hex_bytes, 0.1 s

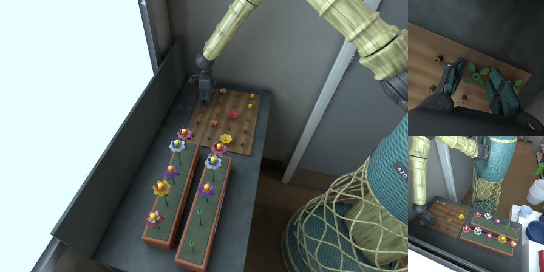R -7 875 966, -1 100 1, 16 -1 99, 54. Base. Camera 912, -1 78 63, 100 2 0

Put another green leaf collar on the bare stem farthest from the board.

7FF7FC8038017FE7F2BD4800800800
